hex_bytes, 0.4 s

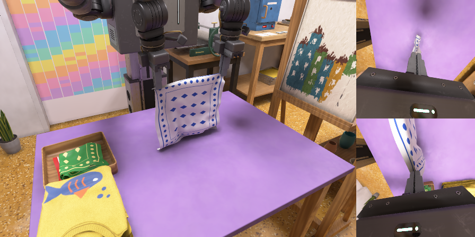R -64 276 659, 4 99 14, 45 10 -89, 1. L 161 275 773, -5 99 9, 45 10 -89, 2. Base. Camera 1335, 0 52 85, 100 0 0

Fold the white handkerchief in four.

7E3A2197D78980F804FFF801A259757A28017FAFFF800800800
